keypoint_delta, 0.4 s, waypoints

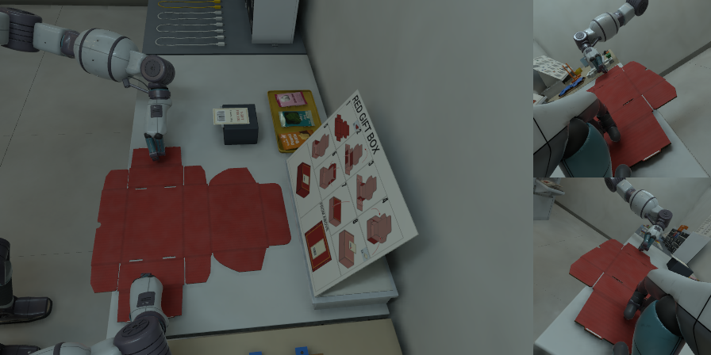R -202 945 350, -3 99 16, -14 -16 98, 23, tips 24 27 134, 25 86 135, 8 54 93. L -269 943 846, 1 99 -17, -15 17 98, 23, tips 23 -27 134, 25 -86 135, 8 -54 93. Base. Camera 953, 6 77 63, 100 -8 0

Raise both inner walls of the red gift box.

R496487520502497490506507462t500512496i500499500m500501500 L502487480498497510494507538t501488496i500500500m500499500 B500500500
